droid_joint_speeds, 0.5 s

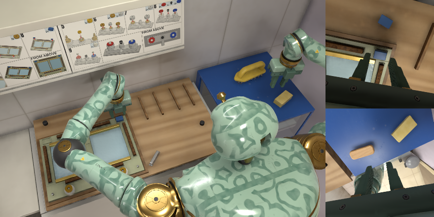R joints 130 76 -99 118 -122 131 11, 399 -366 1060, 0 0 -100, -25 -97 0, 28. L joints 96 42 -86 90 -131 106 14, 574 236 926, 11 0 -99, -1 -100 0, 39. Torso joints 265. Base. Camera -158 325 1938, 55 -21 -81, -35 -94 1

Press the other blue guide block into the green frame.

[0.00, 0.00, 0.00, 0.00, 0.00, 0.00, 0.00, 0.74, -0.18, 0.07, 0.14, -0.06, -0.05, -0.61, -0.29, 0.65, 0.000, 0.000, 0.000, 0.000]
